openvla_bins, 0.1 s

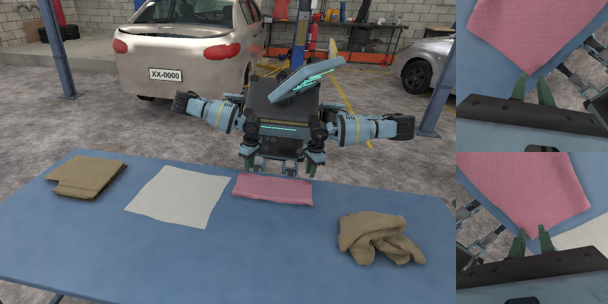R 96 67 1251, -1 86 51, -60 40 -69, 26. L 367 94 1235, -2 85 52, -27 -50 82, 23. Base. Camera 1588, 2 -86 -51

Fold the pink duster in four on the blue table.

130 128 123 128 139 134 60 128 127 126 128 117 120 59 128 128 128
